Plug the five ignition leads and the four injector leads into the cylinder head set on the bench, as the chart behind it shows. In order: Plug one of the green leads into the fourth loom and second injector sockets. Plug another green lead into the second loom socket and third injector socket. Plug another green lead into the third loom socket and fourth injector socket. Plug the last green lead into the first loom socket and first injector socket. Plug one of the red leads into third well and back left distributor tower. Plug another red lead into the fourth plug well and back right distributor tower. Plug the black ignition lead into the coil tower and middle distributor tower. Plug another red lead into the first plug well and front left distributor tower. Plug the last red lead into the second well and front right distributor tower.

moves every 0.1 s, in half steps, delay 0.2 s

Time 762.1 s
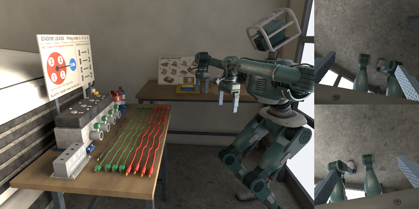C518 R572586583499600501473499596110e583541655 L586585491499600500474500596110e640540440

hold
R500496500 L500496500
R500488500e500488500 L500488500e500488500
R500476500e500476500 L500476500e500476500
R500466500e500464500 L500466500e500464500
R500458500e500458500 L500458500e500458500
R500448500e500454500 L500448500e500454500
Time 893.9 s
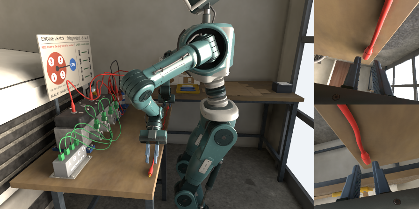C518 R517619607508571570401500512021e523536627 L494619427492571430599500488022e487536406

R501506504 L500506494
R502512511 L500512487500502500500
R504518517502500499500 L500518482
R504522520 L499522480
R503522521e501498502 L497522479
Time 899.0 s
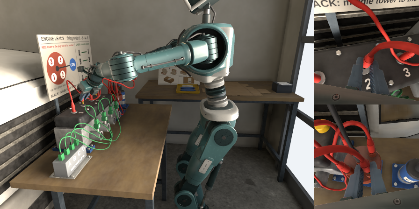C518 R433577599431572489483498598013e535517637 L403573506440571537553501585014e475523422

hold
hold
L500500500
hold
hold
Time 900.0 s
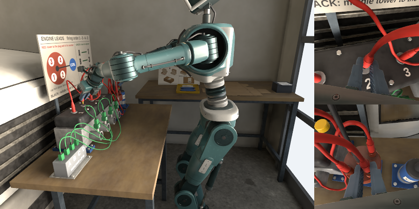C518 R433576599431572489483498598013e535517637 L403573506440571536553502585014e475523422

hold
hold
hold
hold
R500506500498500501500 L500506500503500500500e500500500
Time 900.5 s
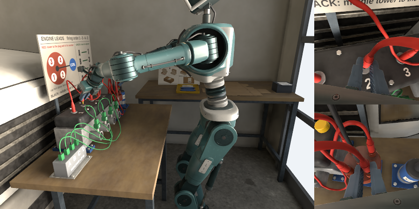C518 R433576599431572489483498598013e535517637 L403573506440571536553502585014e475523422

R503512500497500503500 L500512500504500502500e500502500
R503514500 L500514500
R500512500 L500512500
R500512500 L500510500
R500512500 L500510500
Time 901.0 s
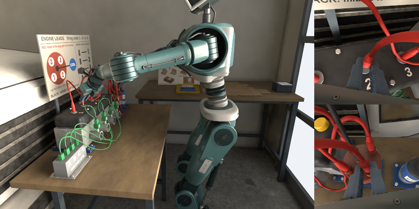C518 R434579599430571488483499598013e535518637 L403576506439570538553501585014e475524422

hold
hold
hold
hold
hold
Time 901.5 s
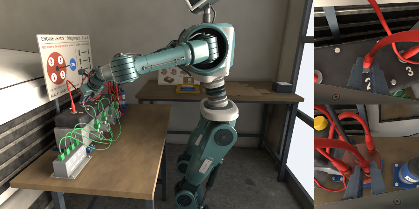C518 R434580599430570488483499599013e535518637 L404577506439570538553500585014e475525422

R502514499 L499512498
R502522499 L497522500
R499532498 L497532500
R499536498 L497534500
R502536499 L499536498
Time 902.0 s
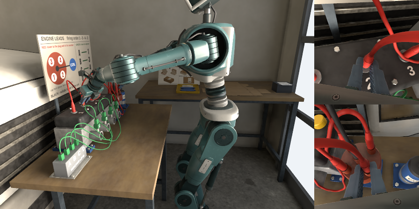C518 R434582599429569488483499599013e535519637 L404578506439569538553500585014e476526422

R504530499 L502532499
hold
R503524500 L499524498
R502512499 L499510498
R500498500 L497496500
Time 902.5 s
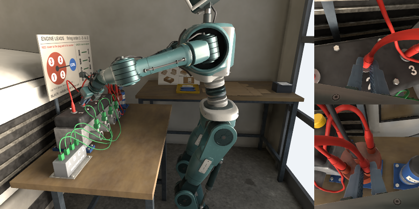C518 R434583599428568488483499599013e535520636 L404579506438568539553501585014e476527422

R502494499 L497494500
R502494499
L499494498
hold
R502494499500500500510 L499494498501498502510
R502494499500500500508 L499494498501498502509
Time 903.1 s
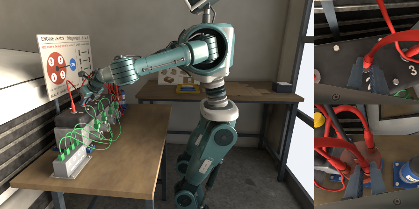C518 R433583599430571488483499599013e535519636 L403579506440570538553500585014e476526423

hold
hold
R503500500 L504500499
R518484503 L518484490
R541466507 L534466479
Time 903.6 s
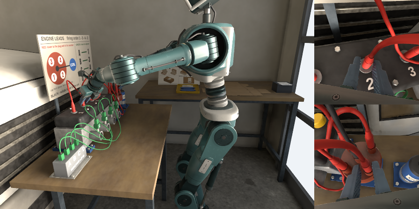C518 R434582599430571488483499599021e535519637 L403579506439570538553500585023e476526422

R564456513 L555458466e521474445
R581458515 L570456456
R591458517 L579460451
R597460517 L582462448
R598460516 L584462447
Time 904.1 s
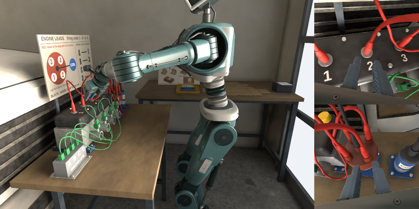C518 R449573601430571489483499599021e554514641 L416569498439570538553500585023e483521407

R595464516 L582462448
R581468515e600492485 L571468457e546478450
R562476510 L554476467
R534486505 L530488482
L510496494
